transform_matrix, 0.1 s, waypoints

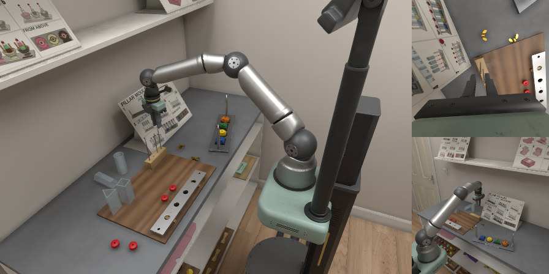R 670 12 1011, 0 0 -100, -96 26 0, 20. Camera -29 874 1671, 38 -73 -57, -90 -43 -5
matrix: -0.264 -0.964 0.002 0.670 -0.964 0.264 -0.002 0.012 0.002 -0.002 -1.000 1.011; gripper: 0.020

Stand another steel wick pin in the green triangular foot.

matrix: -0.264 -0.965 0.005 0.670 -0.965 0.264 0.000 0.014 -0.001 -0.005 -1.000 0.983
